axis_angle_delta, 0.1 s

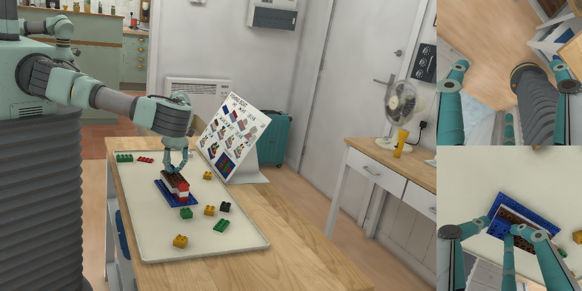R 404 -361 76, 0 -1 -100, -37 -93 1, 28, tips 0 -46 146, 9 4 147, -9 4 147. L 417 407 230, 0 0 -100, 70 -71 0, 142, tips 0 82 147, 71 -41 147, -71 -41 147. Base. Camera -472 -1247 648, 73 58 -35, 65 -75 12

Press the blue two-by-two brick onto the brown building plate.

right position: 0.0 0.8 1.9; rotation: -0.99 0.03 0.15 0.1; gripper: 8.0; thumb: 0.0 -1.9 0.1; index: 2.9 1.8 0.0; middle: -3.0 1.8 0.0
left position: 0.0 0.0 0.0
base: 0.0 0.0 0.0
